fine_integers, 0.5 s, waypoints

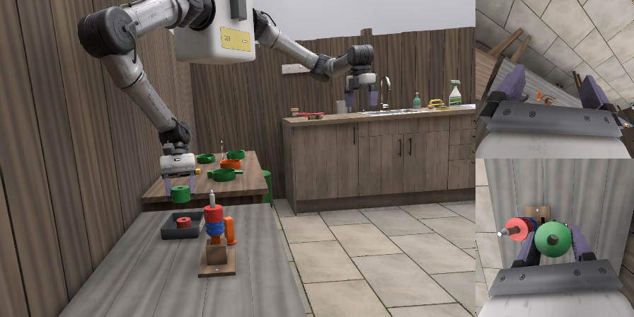R 143 -451 936, 32 -36 -88, -75 -66 0, 53. L 485 210 1126, 1 -4 -100, 88 -47 3, 94. Base. Camera 780 -1154 1188, -52 83 -18, 85 52 -7
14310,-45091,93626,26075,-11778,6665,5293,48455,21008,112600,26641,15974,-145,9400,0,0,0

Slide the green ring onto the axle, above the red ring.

17896,-39272,97180,27417,-9463,6954,4296,48466,21022,112595,26647,15970,-139,9400,-6,0,-3
